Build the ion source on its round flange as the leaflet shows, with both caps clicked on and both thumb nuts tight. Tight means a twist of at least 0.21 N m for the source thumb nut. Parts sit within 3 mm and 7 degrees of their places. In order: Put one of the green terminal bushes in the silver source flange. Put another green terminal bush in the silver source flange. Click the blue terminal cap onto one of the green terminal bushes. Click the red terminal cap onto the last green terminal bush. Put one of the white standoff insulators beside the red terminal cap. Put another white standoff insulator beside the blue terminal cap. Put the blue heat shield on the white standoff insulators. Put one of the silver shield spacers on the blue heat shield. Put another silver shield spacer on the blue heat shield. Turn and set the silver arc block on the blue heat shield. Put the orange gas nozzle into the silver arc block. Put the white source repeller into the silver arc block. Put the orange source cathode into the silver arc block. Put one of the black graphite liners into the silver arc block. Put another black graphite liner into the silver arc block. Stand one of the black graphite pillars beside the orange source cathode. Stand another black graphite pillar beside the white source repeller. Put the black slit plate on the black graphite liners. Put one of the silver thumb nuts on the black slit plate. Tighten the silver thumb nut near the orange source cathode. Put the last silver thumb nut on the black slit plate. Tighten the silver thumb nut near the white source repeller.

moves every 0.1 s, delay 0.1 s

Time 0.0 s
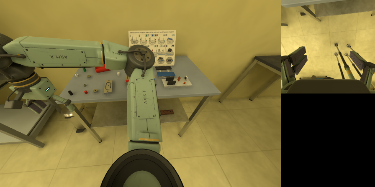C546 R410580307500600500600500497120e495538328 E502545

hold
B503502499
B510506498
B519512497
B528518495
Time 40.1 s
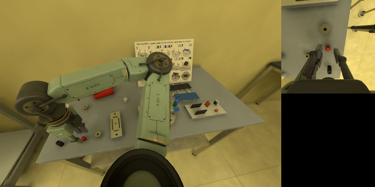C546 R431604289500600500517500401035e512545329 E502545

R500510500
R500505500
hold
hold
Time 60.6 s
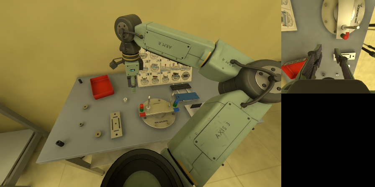C546 R486577339500600500517500401038e562534294 E502545

R473540519e484528534
R479537515e487521524
R486531510500500500500e491514515
R493521504
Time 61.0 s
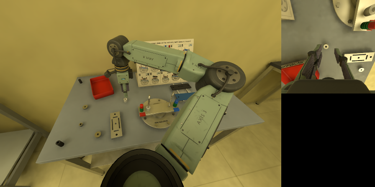C546 R475594347500600499517500401039e556543307 E502545

R498512501
R500505500
hold
hold
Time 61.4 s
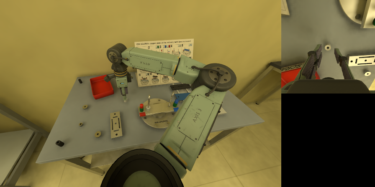C546 R473600348500600499517499401039e554546310 E502545

hold
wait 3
R500505500
R500510500
R500514499
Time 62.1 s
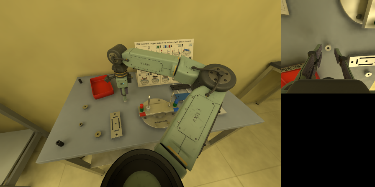C546 R473601348500600500517500401038e555546310 E502545

R500516499
R500514499
R500509500
R500504500
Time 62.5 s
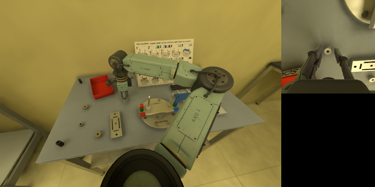C546 R473607348500600499517499401039e555549310 E502545

hold
R500500500501500500477
hold
hold
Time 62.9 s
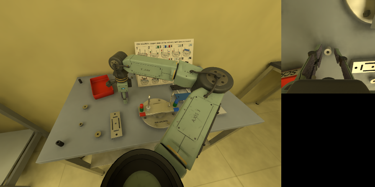C546 R473608348500600500517500401035e555549310 E502545

hold
hold
hold
hold
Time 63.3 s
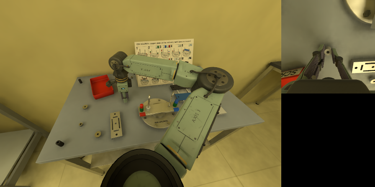C546 R473608348500600500517500401020e555549310 E502545

R500500500500500500495
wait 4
R502490500
R505479499
R516468495
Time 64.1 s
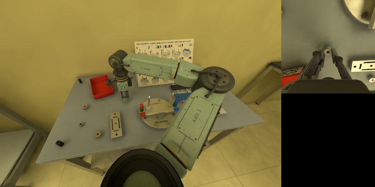C546 R474605348500600500517500401019e556548310 E502545

R527461491
R535460489
R538462488
R539463488
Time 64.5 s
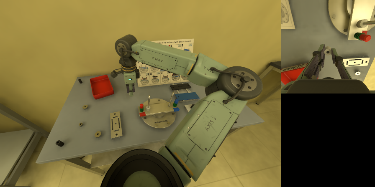C546 R486589344500600501517501401019e562543300 E502545

R540463488
R541462487
R540465487
R543472487
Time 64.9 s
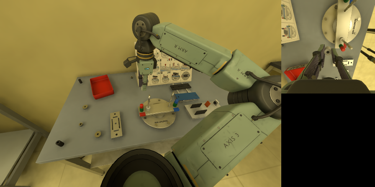C546 R503572339499600501517501401019e570540287 E502545

R547480485e514491459
R551486484e514493455
R550491484e512497457
R544500487e509498460
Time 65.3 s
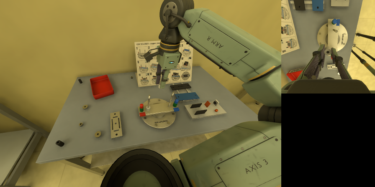C546 R524564332499600501517501401019e577538270 E502545

R533508490e507502471
R518510495
R507508498
R500504500
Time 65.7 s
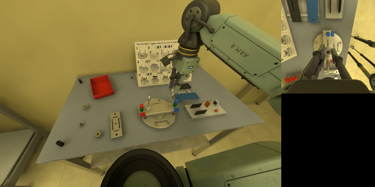C546 R536567328500600500517500401019e580539257 E502545

hold
hold
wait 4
R500501500500500499500
R500502500500500498500
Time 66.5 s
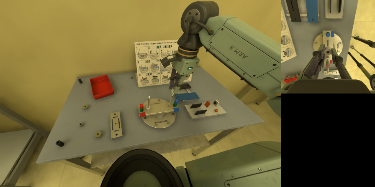C546 R536567328500600500517500401019e581540257 E502545

R500503500
R500505500
R500508500
R500510500
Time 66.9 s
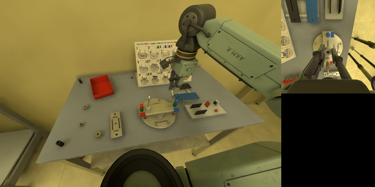C546 R536569328502600500517500401019e581540257 E502545

R500509500
R500507500
R500505500
R500504500
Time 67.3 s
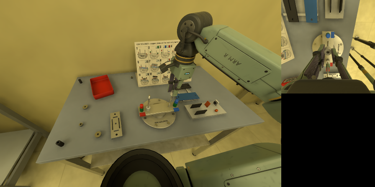C546 R536573328502600500517500401019e581542257 E502545

R500503500
hold
hold
hold
R500509500
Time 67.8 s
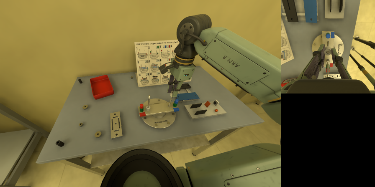C546 R536574328502600500517500401019e582542257 E502545

R500519500
R500530500e501501491
R500536500e501499488
R500532499e502505494
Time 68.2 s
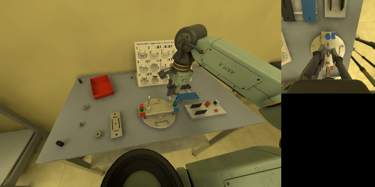C546 R536582328502600500517499401019e582544255 E502545

R500524499
R500516500
R500512500
R500510500
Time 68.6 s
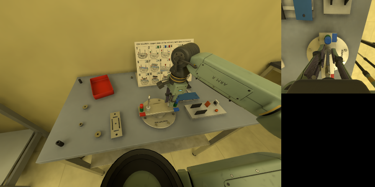C546 R536593328502600500517500401019e584546254 E502545

R500508500
R500505500
hold
hold
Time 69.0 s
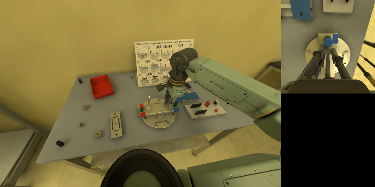C546 R536597328502600500517500401019e584548254 E502545

R500500500500500500512
hold
hold
hold
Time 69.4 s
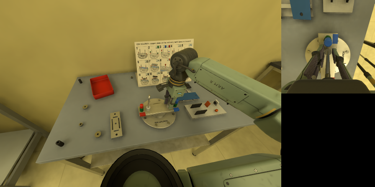C546 R536597328502600500517500401027e584548253 E502545

hold
hold
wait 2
R500492500
R500481500500500500540
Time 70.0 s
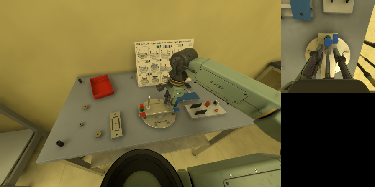C546 R536596328502600500517500401032e584548253 E502545

R501467501
R502456502
R504451502
R506451504
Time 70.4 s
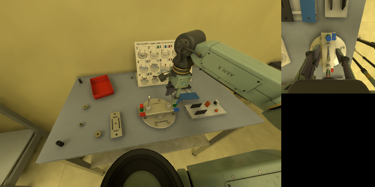C546 R536580329502600500517500401051e582542254 E502545

R512458509499501500500
R519471514e496494511
R527497519500501500500e502509511
R532521523500501500500
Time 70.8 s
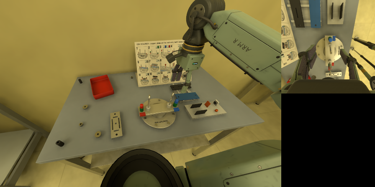C546 R543565333501600500516500401072e579536257 E502545

R534533524500501500500
R532534523500501500500e505514505
R532534523501501500500e503510505
R532534523501501500500
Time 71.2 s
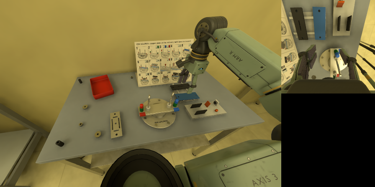C546 R557578344500600499515499401072e581544261 E502545

R532535522501501500500
R530536521
R523533516501501499500
R515529510
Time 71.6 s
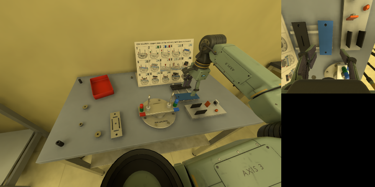C546 R570593353499600499513500401072e583551265 E502545

R508520505
R503512502
hold
R500501500500500500500
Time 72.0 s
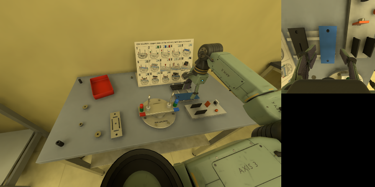C546 R573601355500600500513500401072e584555266 E502545

hold
hold
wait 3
R500507501
R500513501
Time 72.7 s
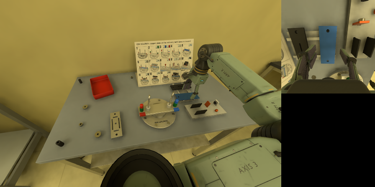C546 R573601355500600500513500401072e584555266 E502545

R500515501
R500512500
R500507500
hold
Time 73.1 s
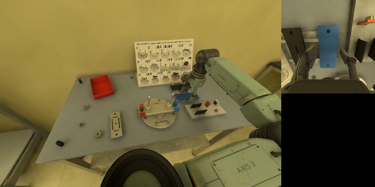C546 R573607355500600500513500401072e584558266 E502545

hold
R500500500500500500476
hold
hold
hold
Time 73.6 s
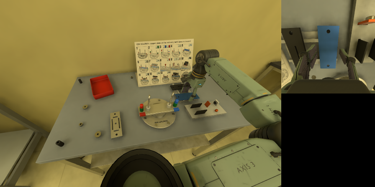C546 R573607355500600500513500401065e584558266 E502545

hold
hold
hold
hold
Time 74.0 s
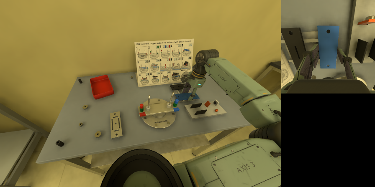C546 R573607355500600500513500401055e584558266 E502545

R500500500500500500490
hold
hold
hold
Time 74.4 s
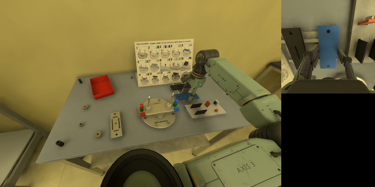C546 R573607355500600500513500401055e584558266 E502545

hold
R500490500
R498478499
R491464495
R483454490
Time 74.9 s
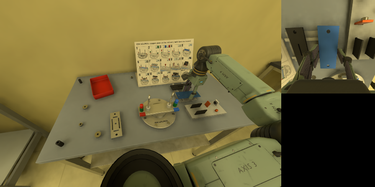C546 R572601355500600500513500401055e584556266 E502545

R478451487
R476452486
R475454486499499500500
R473455485
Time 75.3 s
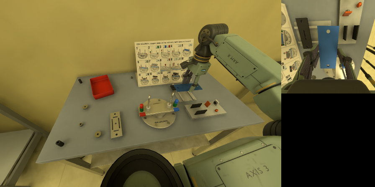C546 R562580349500600500513500401055e582546264 E502545

R467462482500499501500
R462473479500499501500
R458485476
R453493474499499500500
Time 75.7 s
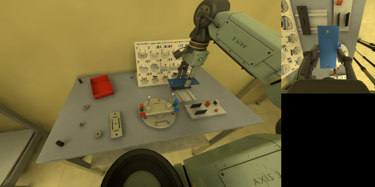C546 R547566341500600501515501401055e579537262 E502545

R452497473e499497498
R454500474499499501500
R462507478
R471512484
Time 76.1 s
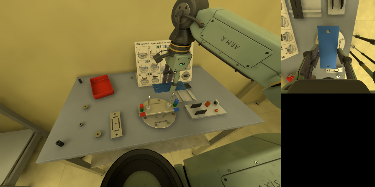C546 R528565329501600500516500401055e578534260 E502545

R483511491500499501500
R494507497
R499504499
R500501500
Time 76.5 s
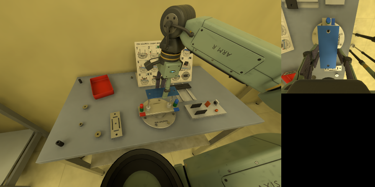C546 R522569326500600500517500401055e578535260 E502545

hold
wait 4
R500500500
R500501500
R500503500
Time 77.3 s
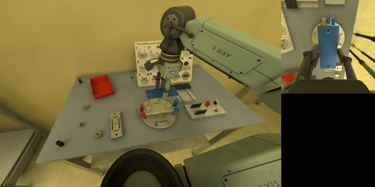C546 R522570326500600500517500401055e578535260 E502545

R500505500
R500507500
R500508500
R500507500
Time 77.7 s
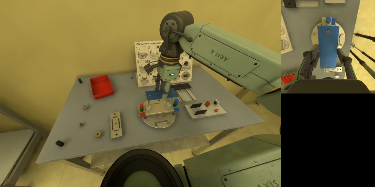C546 R521573326500600500517500401055e578536260 E502545

R500504500
hold
hold
hold
R500500500499500499500
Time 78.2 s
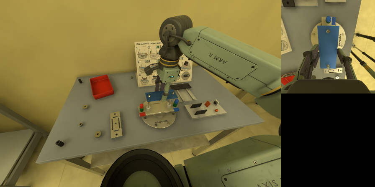C546 R521574326500600500517500401055e579537260 E502545

R500501500498500498500
R500503500
R500504500
hold
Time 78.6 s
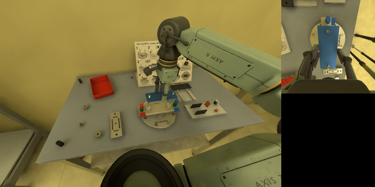C546 R521575326502600498517498401055e578536261 E502545

hold
hold
R500507500
R500515500
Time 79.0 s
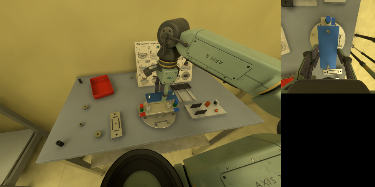C546 R521576326502600499517498401055e579537261 E502545

R500523500
R500527499
R500524499e504508498
R500517500
